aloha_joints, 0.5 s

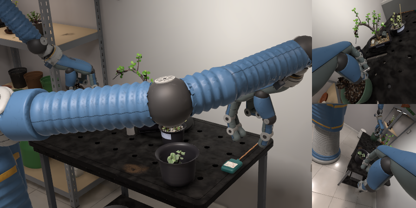R joints 122 72 57 58 -44 -97 -96, 560 -712 272, 0 0 -100, 12 99 0, 58, tips 26 33 198, 42 117 200, 11 117 199, -18 65 106. L joints 137 11 15 111 14 11 -42, 712 162 153, 7 2 -100, -91 41 -6, 10, tips 26 -57 197, 41 -93 199, 11 -91 199, -19 -69 90. Torso joints 271. Camera -596 -1310 949, 71 58 -40, 61 -79 -6
[2.397, 0.185, 0.254, 1.933, 0.247, 0.185, -0.740, 0.06, 0.026, -0.057, 0.197, 0.041, -0.093, 0.199, 0.011, -0.091, 0.199, -0.019, -0.069, 0.090, 2.137, 1.249, 0.987, 1.014, -0.766, -1.701, -1.668, 0.38, 0.026, 0.033, 0.198, 0.042, 0.117, 0.200, 0.011, 0.117, 0.199, -0.018, 0.065, 0.106, 0.271]

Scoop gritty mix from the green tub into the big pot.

[2.411, 0.131, 0.271, 1.954, 0.269, 0.203, -0.723, 0.00, 0.028, -0.078, 0.190, 0.039, -0.083, 0.195, 0.010, -0.081, 0.194, -0.019, -0.069, 0.090, 2.137, 1.249, 0.987, 1.013, -0.766, -1.702, -1.669, 0.38, 0.027, 0.034, 0.198, 0.042, 0.116, 0.200, 0.011, 0.116, 0.199, -0.018, 0.064, 0.106, 0.271]
